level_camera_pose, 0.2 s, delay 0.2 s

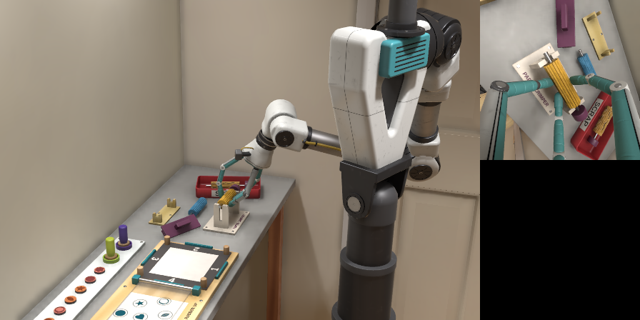R -23 827 1767, -46 87 17, -15 -27 95, 26, tips 0 -18 198, 21 12 199, -15 5 198. Base. Camera 898, 0 37 93, 100 -1 0
R494707692454587517485473595026t500500500i500500500m500500500 B500500500

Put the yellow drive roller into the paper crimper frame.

R494716692454587517485473595011t500503499i493494498m506500499
